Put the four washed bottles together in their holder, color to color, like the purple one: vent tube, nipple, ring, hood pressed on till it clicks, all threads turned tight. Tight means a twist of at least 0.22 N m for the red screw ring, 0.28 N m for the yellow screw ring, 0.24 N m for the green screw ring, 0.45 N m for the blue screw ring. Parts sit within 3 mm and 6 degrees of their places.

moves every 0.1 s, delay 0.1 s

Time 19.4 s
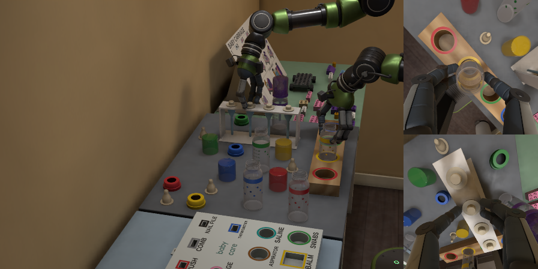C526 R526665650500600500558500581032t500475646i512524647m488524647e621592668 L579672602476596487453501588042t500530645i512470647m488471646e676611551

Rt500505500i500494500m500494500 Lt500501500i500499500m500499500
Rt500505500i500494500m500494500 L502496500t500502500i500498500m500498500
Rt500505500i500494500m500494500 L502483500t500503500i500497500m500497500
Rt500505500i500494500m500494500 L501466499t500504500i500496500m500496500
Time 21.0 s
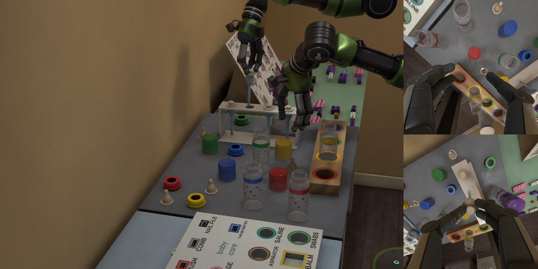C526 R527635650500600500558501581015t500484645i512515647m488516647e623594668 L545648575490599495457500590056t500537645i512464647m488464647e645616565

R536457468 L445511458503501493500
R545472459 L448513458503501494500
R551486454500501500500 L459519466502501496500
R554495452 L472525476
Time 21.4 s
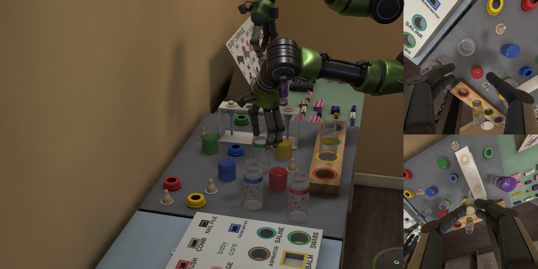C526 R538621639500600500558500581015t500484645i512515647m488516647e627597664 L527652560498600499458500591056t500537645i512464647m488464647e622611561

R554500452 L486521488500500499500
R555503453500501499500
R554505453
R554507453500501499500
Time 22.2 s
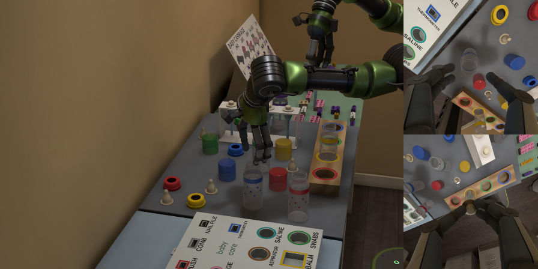C526 R572624608499600501560500580015t500484645i512515647m488516647e651609655 L522659556500600500458500591056t500537645i512463647m488464647e614608557

R519519485
R509513494
R504507499
hold
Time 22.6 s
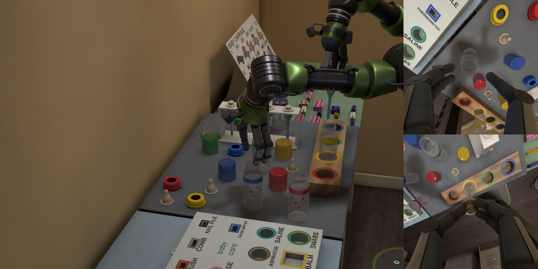C526 R579630603500600501561500579015t500484645i512515647m488516647e657611655 L522659556500600500458500591056t500537645i512463647m488464647e614608558

hold
R501500500
hold
hold
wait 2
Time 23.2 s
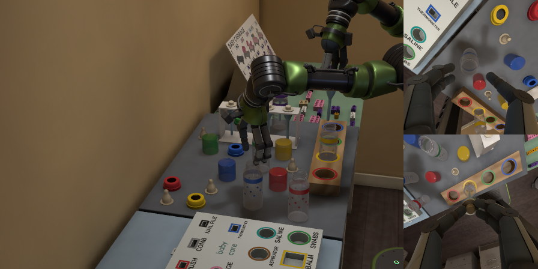C526 R579631603500600501561500580015t500484645i512515647m488516647e658611655 L522659556500600500458500591056t500537645i512463647m488464647e614608558

hold
R502499501
R503499502 L502499502
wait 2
L501499501
hold
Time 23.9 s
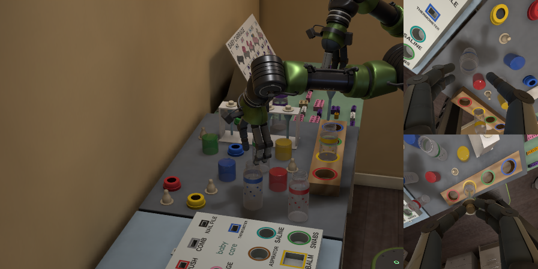C526 R579631603500600500561500580015t500484645i512515647m488516647e658611656 L522659556500600500458500591056t500537645i512463647m488464647e614608558

hold
R501506497499500498500 L501508499
R501513495498500497500 L501517498
R501527495 L501526498
R501539498 L501529498
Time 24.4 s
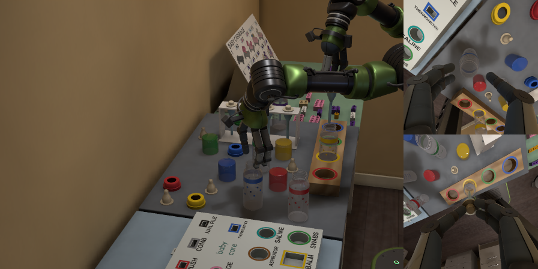C526 R579633602502600499561499580015t500484645i512515647m488516647e658611656 L522662556500600500458500591056t500537645i512463647m488464647e614608558

R502548500 L501530500
R502551501 L501528500
R502547501 L501519501
R502542501
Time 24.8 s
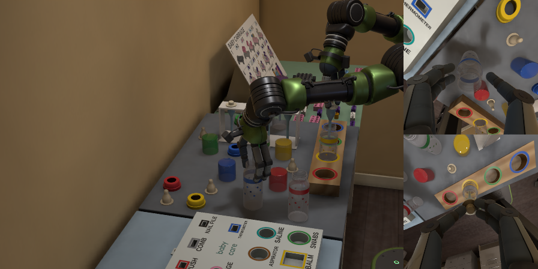C526 R579648601503600499561499580015t500484645i512515647m488516647e661612657 L522672555500600500458500591056t500537645i512463647m488464647e614608557

R501532501
R501523501
R501513501
hold
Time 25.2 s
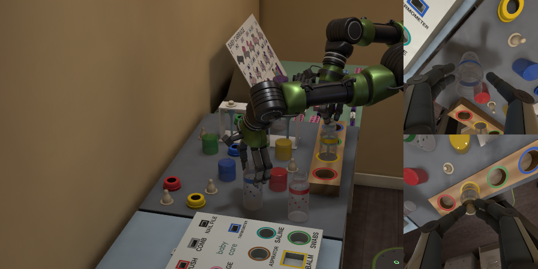C526 R579659601503600499561499580015t500484645i512515647m488516647e663613659 L522674555500600500458500591056t500537645i512463647m488464647e613608557

hold
hold
R501499501t500509496i500493497m500492497 Lt500495500i500505500m500505500
R501498501t500502498i500499498m500498498 L501499500
Rt500494500i500506499m500505499 Li500505500m500505500
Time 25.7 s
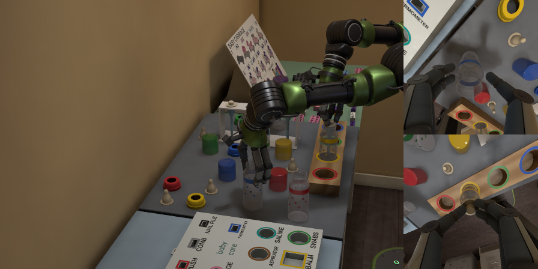C526 R579660601502600499561499580015t500483645i512515647m488516647e663613659 L522674555500600500458500591053t500535645i512465647m488466647e613608557

R501495501t500491501i500509500m500508500 L502499500t500495500i500505500m500505500
R500482502500501500500t500491501m500508500 Lt500495500i500506500m500505500
R496467505500502500500t500495501 Lt500501500m500505500
R484459515500505500500t500499500m500502500 Lt500497499i500503499m500503499
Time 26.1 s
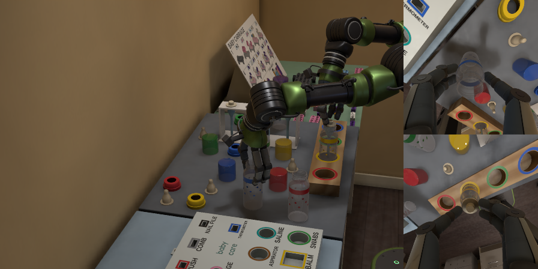C526 R579657602502600499561499579030t500475645i512523646m488523646e663613659 L522674555500600500458500591045t500532645i512470647m488470647e613608557

R470461526500508501500 L502497501t500492498i500505498m500505498
R457472537500511501500 L505486506t500487497i500507498m500506498
R450484544501513501500 L510473513
R447494547501514500500 L519461525i500508499m500508499
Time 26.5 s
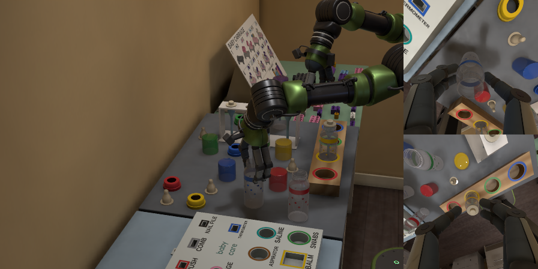C526 R568645610502600499568500573032t500475645i512524647m488524646e657611658 L523672556500600500458500591043t500530645i512470646m488471646e614608557

R446500547501514501500 L526455534i500509498
R446504547501514501500 L533456542
R446506547501514501500 L537459547501501500500
R446508547501514501500 L540466550
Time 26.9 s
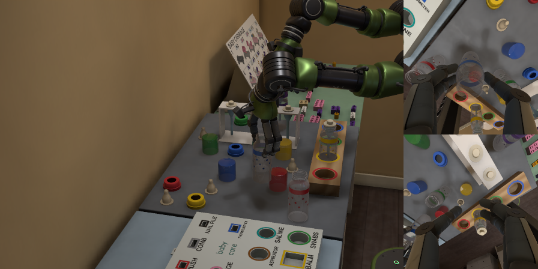C526 R550646625502600499579499562032t500475645i512524647m488524646e646607659 L530658567500600500458500591042t500530645i512470647m488471647e622611561

R446509547501514501500 L541472552
R446510546501514501500 L542478554
R446511546500515502500 L543484555500501499500
R446511546500515502500 L544489556
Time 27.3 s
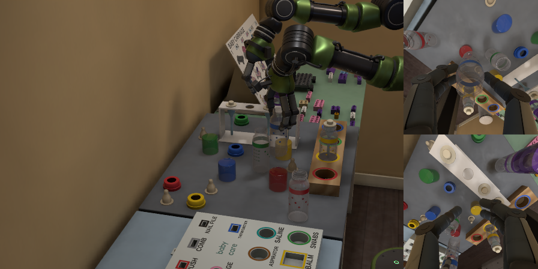C526 R532649639502600500587499548032t500475645i512524647m488524646e633601662 L543649584499600500459500591042t500530645i512470647m488471647e633614565

R448513545501514502500 L544493556
R457517538501511501500 L545497557
R469522528501508501500 L544500557
R483519516 L545503556501501500500
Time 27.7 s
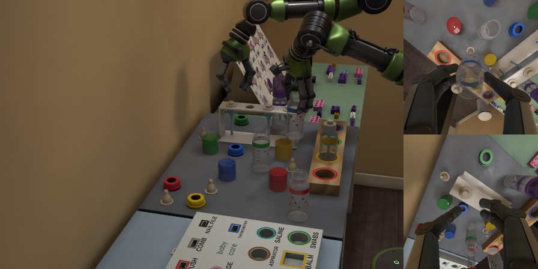C526 R515654653501600500594499535032t500475645i512524647m488524646e619589665 L557647603500600500460500592042t500530645i512470647m488471647e643616567

R493513507 L544505556
R499506502500501501500 L545507556
R502503500 L544508556
L544510556
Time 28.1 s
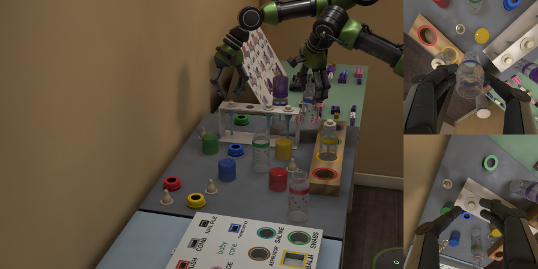C526 R512659656501600500595499532032t500475645i512524647m488524646e613583666 L571649621500600500460500592042t500530645i512470647m488471647e651616565

L543511556500501500500
L543514556
L541516554
L534521545
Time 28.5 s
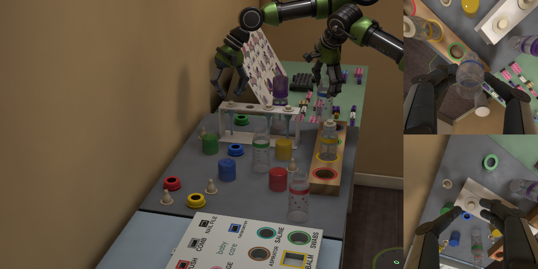C526 R512659656500600500595500532032t500475645i512524647m488524646e613583666 L584653640500600499461501592042t500530645i512470647m488471647e652616565

L525524533
L515521518
L508515508
hold
